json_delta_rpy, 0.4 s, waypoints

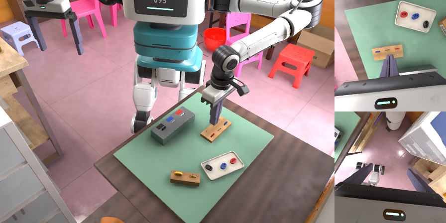R 390 -296 270, 0 0 -100, 0 -100 0, 128. L 436 254 66, 0 0 -100, 83 -55 0, 1. Base. Camera 1078 211 728, -70 -14 -70, -19 98 0

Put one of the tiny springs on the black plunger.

{"right": {"position": {"x": 0.2, "y": -0.3, "z": -0.2}}, "left": {"position": {"x": 49.5, "y": -118.5, "z": 29.5}, "rotation": {"roll": 0.1, "pitch": 0.1, "yaw": 0.0}, "grip": 0.02}}
